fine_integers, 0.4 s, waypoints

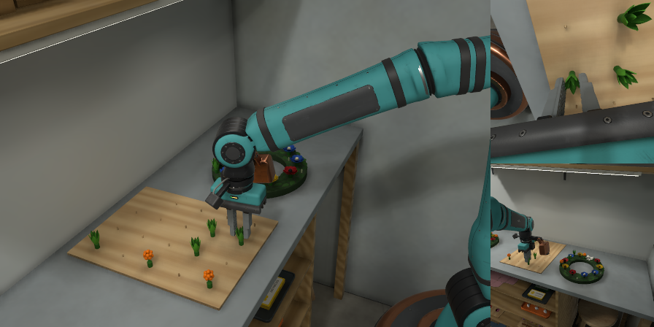R 544 294 48, 0 0 -100, 96 29 0, 21. Camera 36 915 692, 53 -68 -51, -80 -60 -4
54355,29358,4768,-18753,-25163,-31,2112

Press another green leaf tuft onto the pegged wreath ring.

54299,29330,5820,-18799,-25140,-47,47
